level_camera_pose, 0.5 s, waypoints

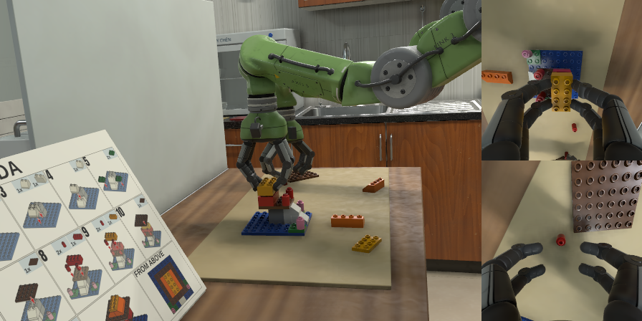R 100 327 1349, 0 100 0, 93 0 38, 51, tips 19 -33 133, 18 34 133, -18 33 133, -18 -33 133. L 35 265 1043, 0 100 0, -97 0 26, 25, tips 18 20 146, 18 -21 146, -18 -21 146, -18 20 145. Base. Camera 366, -2 20 98, 100 8 0
R525582587500600500593500538051t500500500i500500500m500500500r500500500 L509566511500600500403500526025t500500500i500500500m500500500r500500500 B500500500

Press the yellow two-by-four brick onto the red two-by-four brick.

L509569510501600499403501526010t500473486i500539478m500538479r500463479
